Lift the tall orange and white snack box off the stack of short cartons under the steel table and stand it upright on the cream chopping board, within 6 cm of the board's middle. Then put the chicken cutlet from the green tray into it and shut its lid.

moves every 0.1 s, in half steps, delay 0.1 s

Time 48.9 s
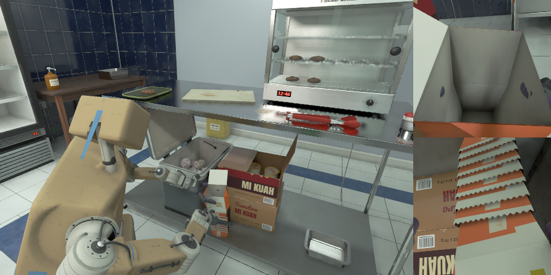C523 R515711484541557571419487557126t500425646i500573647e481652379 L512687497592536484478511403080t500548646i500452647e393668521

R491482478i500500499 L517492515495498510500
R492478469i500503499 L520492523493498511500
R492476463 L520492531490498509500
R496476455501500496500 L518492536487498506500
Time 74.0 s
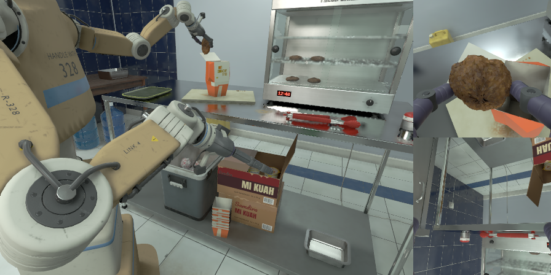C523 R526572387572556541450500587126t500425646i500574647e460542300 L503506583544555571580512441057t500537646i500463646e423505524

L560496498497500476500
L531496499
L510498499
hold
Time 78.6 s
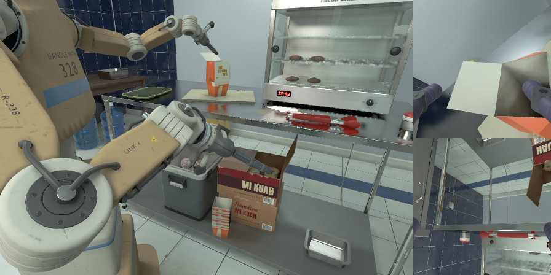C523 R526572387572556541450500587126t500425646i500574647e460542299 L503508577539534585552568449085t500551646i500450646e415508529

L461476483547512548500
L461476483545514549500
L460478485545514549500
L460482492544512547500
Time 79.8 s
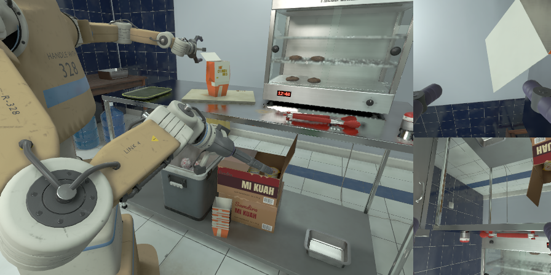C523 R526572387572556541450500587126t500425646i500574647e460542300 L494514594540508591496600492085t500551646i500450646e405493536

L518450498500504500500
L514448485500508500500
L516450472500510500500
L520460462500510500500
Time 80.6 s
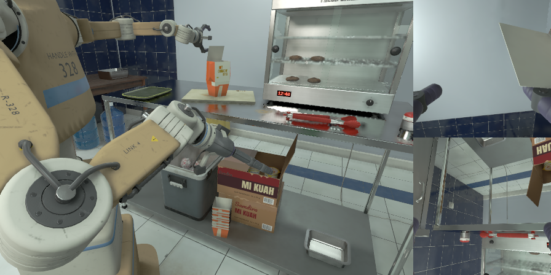C523 R526572387572556541450500587126t500425646i500574647e460542300 L504501585549509587495600493085t500551646i500450646e408490535

L522524457499510498500
L518532465500510500500
L514534477496508501500
L511532488493504504500
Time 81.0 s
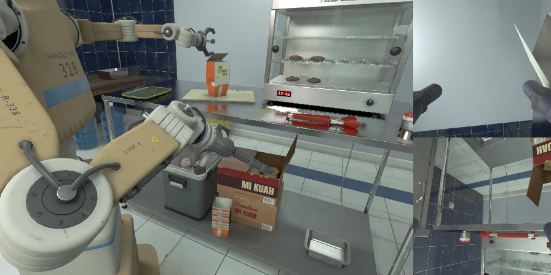C523 R526572387572556541450500587126t500425646i500574647e460542300 L509507577555509583495600492085t500551646i500450646e410492534

L508528498492502507500
L507522502490502507500
L501510504
L498500501
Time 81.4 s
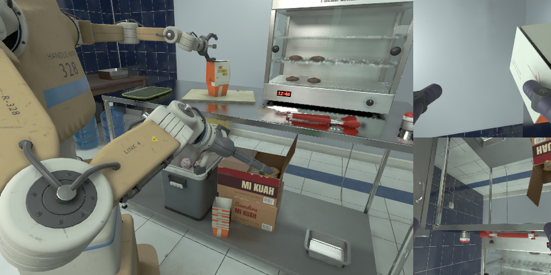C523 R526572387572556541450500587126t500425646i500574647e460542300 L511513577555517582490599486084t500550646i500450646e411494533

hold
L497498499
Lt500502500
hold
L497484499e508488498
L497464497t500503500
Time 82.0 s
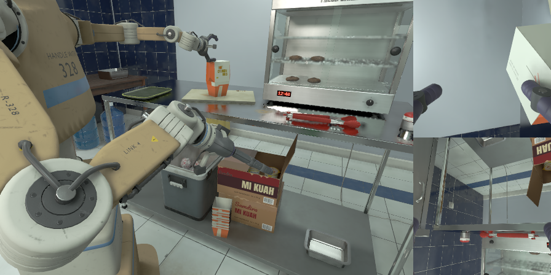C523 R526573387572556541450500587126t500425646i500574647e460542300 L511512577555517581490598486084t500551646i500450646e411494533

L486450481
L469456455t500499500
L454468435t500499500
L449480426
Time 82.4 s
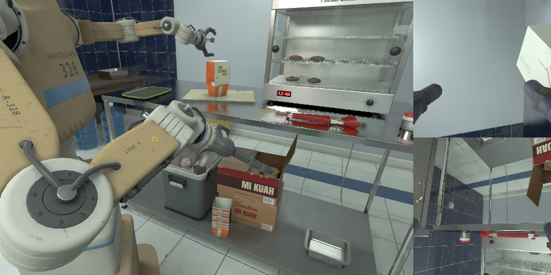C523 R526572387572556541450500587126t500425646i500574647e460542299 L506505570556517581490598486085t500551646i500450646e409493534

L453486429
L461486435
L468486445500498500500
L466492452
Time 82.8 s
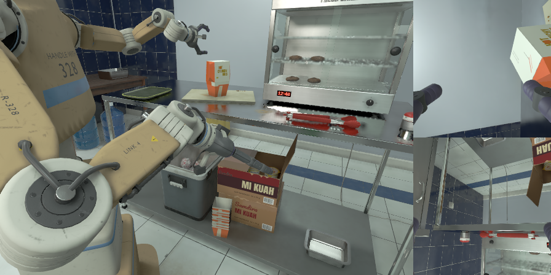C523 R526572387572556541450500587126t500425646i500574647e460542300 L498502557557517581490599486085t500551646i500450646e414508530

L463496457e532606442
L468498470e515568460
L480496483500496500500e507528481
hold
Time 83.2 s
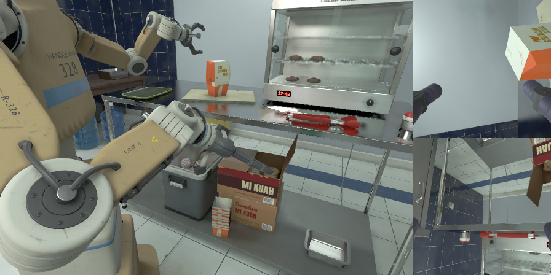C523 R526572387572556541450500587126t500425646i500574647e460542300 L493502551556518581490598485085t500551646i500450646e418525521

hold
hold
hold
hold
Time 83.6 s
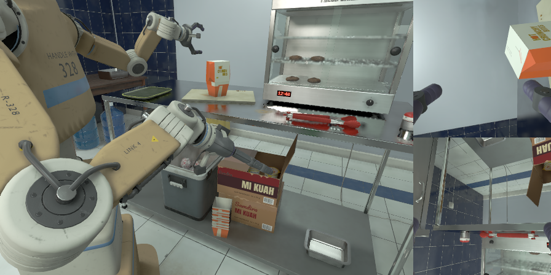C523 R526572387572556541450500587126t500425646i500574647e460542300 L493502551555518581490598485085t500551646i500450646e418525521

hold
hold
hold
hold
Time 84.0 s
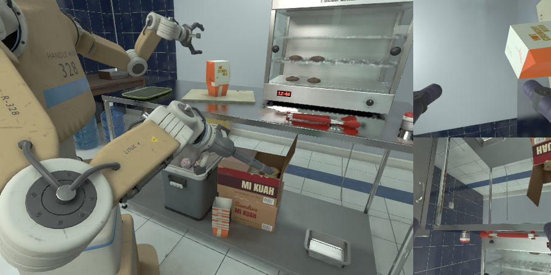C523 R526572387572556541450500587126t500425646i500574647e460542300 L493502551555518582490598486085t500551646i500450646e418525521

hold
hold
hold
hold
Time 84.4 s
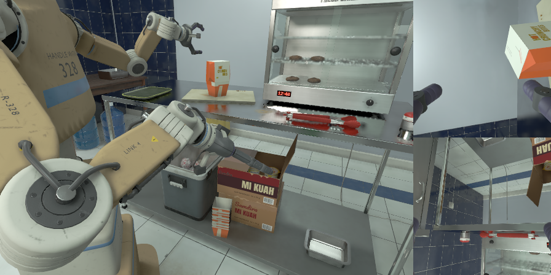C523 R526572387572556541450500587126t500425646i500574647e460542300 L493502551555518582490598485085t500551646i500450646e418525521

done
